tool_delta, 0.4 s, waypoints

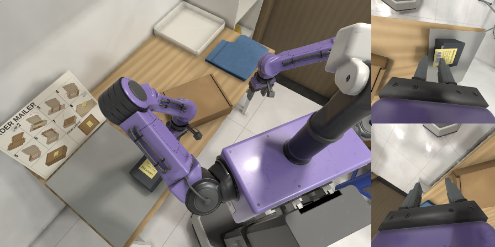R 316 934 628, 0 100 0, -95 0 -32, 60. L -71 937 376, -26 91 -31, -61 -41 -68, 28. Base. Camera 1867, -1 89 46, 100 1 0

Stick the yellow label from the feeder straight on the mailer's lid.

R500500500500500500500 L512546553492502492500 B500500500
